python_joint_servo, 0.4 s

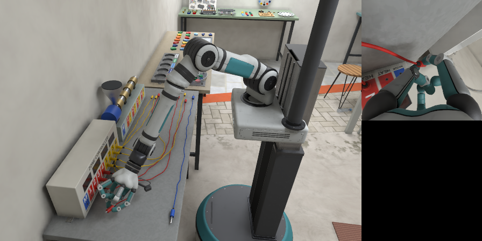R joints -35 57 92 -48 -26 29, 615 493 58, 39 68 -62, 31 54 78, 38, tips 0 28 100, 14 -4 144, 16 22 107, -17 21 107, -12 -3 144. Torso joints 736. Base. Camera 290 1096 872, 9 -82 -56, -99 -11 0
arm.servo_j([-0.614, 0.991, 1.614, -0.844, -0.457, 0.506])
arm.gripper.move(0.038)
arm.move_thumb(0.000, 0.028, 0.100)
arm.move_index(0.014, -0.004, 0.144)
arm.move_middle(0.016, 0.022, 0.107)
arm.move_ring(-0.017, 0.021, 0.107)
arm.move_little(-0.012, -0.003, 0.144)
torso.move(0.736)
base.move(0.000, 0.000, 0.000)

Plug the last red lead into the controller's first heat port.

arm.servo_j([-0.687, 0.960, 1.697, -0.127, -0.438, 0.073])
arm.move_index(0.001, -0.003, 0.137)
arm.move_middle(0.016, 0.021, 0.108)
arm.move_ring(-0.016, 0.022, 0.108)
arm.move_little(0.001, -0.003, 0.136)
